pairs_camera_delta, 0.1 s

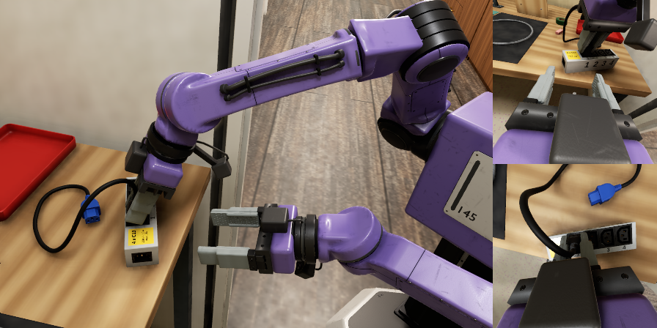R -175 72 653, -48 75 46, -21 -61 77, 21. L -49 108 619, -98 1 22, 17 -59 79, 68. Camera 536, 9 -79 -61

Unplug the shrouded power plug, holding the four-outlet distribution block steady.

R: position x=+19 y=+16 z=-19 rotation rx=-0.1 ry=+1.0 rz=+0.7 grip=-21 | L: position x=+0 y=+0 z=+0
